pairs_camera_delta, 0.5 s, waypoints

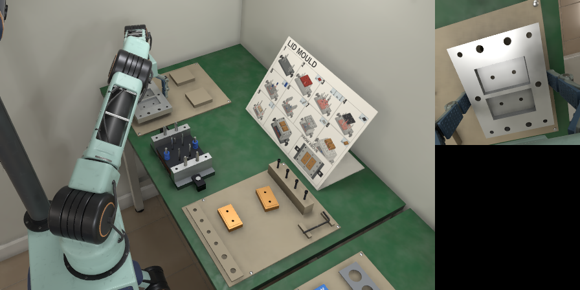R -258 -152 1563, -1 68 73, -87 35 -34, 138. Base. Camera 1059, 1 -68 -73

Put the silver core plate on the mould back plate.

position x=+0 y=+0 z=+0 rotation rx=+0.0 ry=+0.0 rz=+0.3 grip=-22 | base forward=+0 left=+0 turn_left=+0.0
